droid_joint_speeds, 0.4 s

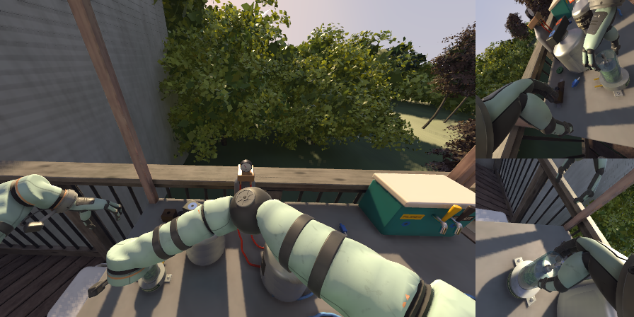R joints 94 -5 -96 70 -150 74 -105, 421 211 120, -1 2 -100, 96 28 0, 46, tips 13 11 105, 20 69 105, 5 69 105. L joints 45 57 -23 73 -115 95 97, 536 337 200, -1 -1 -100, -41 91 0, 54, tips 13 -6 105, 20 -72 106, 5 -72 105. Torso joints 315. Base. Camera 114 -16 666, 83 -19 -53, -21 -98 1

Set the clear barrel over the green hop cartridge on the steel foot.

[-0.01, 0.10, 0.00, 0.07, 0.13, -0.28, -0.35, 0.62, 0.000, 0.000, 0.000, 0.000, 0.000, 0.000, 0.000, 0.000, 0.000, 0.00, 0.00, 0.00, 0.00, 0.00, 0.00, 0.00, 0.32, 0.000, 0.000, 0.000, 0.000, 0.000, 0.000, 0.000, 0.000, 0.000, 0.000, 0.000, 0.000, 0.000]
